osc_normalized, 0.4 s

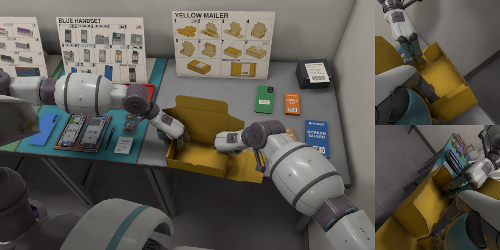R 600 -242 46, 35 2 -94, -4 100 1, 0, tips 20 49 153, 33 66 154, 6 69 154. L 582 -29 30, 0 3 -100, -5 100 3, 3, tips 21 -47 152, 31 -70 154, 6 -71 153. Base. Camera 22 -358 986, 55 25 -79, 29 -95 -10

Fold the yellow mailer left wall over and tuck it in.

[0.000, 0.000, 0.000, 0.000, 0.000, 0.000, 0.96, -0.005, -0.052, 0.012, 0.014, 0.041, 0.009, -0.001, 0.032, 0.005, 0.000, 0.000, 0.000, 0.000, 0.000, 0.000, 1.00, 0.000, 0.000, 0.000, 0.000, 0.000, 0.000, 0.000, 0.000, 0.000, 0.000, 0.000, 0.000]
